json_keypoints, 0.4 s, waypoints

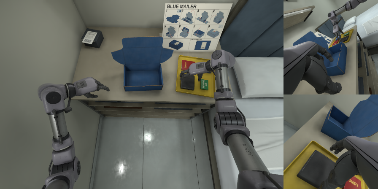R 552 -380 862, 0 0 -100, 32 95 0, 96, tips 15 -12 123, 26 105 124, 5 106 125, -11 40 66, -27 37 59. L 492 165 974, 11 -32 -94, -32 89 -34, 40, tips 15 -9 124, 24 -84 126, 5 -43 74, -11 -40 66, -27 -38 59. Base. Head -9 69. Camera 215 -9 1576, 36 -5 -93, -15 -99 0
{"right": {"points": [552.8, -380.3, 982.2, 533.7, -435.3, 862.3, 570.9, -325.4, 862.1], "thumb": [14.6, -12.3, 122.9], "index": [25.9, 105.5, 124.2], "middle": [5.0, 106.3, 125.4], "ring": [-11.3, 40.0, 66.0], "little": [-27.0, 37.3, 59.1]}, "left": {"points": [478.1, 203.5, 1086.9, 482.1, 191.8, 963.8, 501.0, 138.7, 984.1], "thumb": [15.2, -8.5, 124.2], "index": [23.8, -83.6, 125.7], "middle": [5.0, -43.2, 73.8], "ring": [-11.3, -40.0, 66.1], "little": [-27.1, -38.0, 59.2]}, "base": [0.0, 0.0, 0.000], "head": [-0.150, 1.200]}

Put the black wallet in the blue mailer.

{"right": {"points": [552.0, -380.3, 938.2, 533.0, -435.2, 818.2, 570.3, -325.4, 818.1], "thumb": [14.8, -12.0, 122.5], "index": [26.3, 105.9, 124.9], "middle": [5.0, 106.1, 124.8], "ring": [-11.4, 40.0, 66.1], "little": [-27.1, 37.3, 59.2]}, "left": {"points": [478.0, 203.8, 1086.9, 481.9, 192.1, 963.8, 500.9, 139.0, 984.0], "thumb": [15.3, -8.3, 124.1], "index": [23.9, -83.8, 125.7], "middle": [5.0, -43.4, 73.6], "ring": [-11.5, -39.7, 65.6], "little": [-27.2, -38.0, 59.3]}, "base": [0.0, 0.1, 0.000], "head": [-0.149, 1.200]}
